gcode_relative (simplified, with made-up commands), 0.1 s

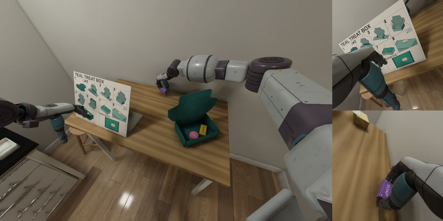R 920 -323 46, 8 -11 -99, 93 37 3, 58, tips 21 14 153, 30 92 154, 6 92 155. L 658 228 157, 0 1 -100, -82 57 1, 119, tips 21 14 152, 29 -128 154, 6 -131 154. Base. Head -24 46. Camera 207 -32 583, 63 -28 -72, -40 -91 0

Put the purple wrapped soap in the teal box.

T1 G91 G1 X-18.7 Y-11.6 Z4.2 A0.3 B0.0 C1.5 S42.9
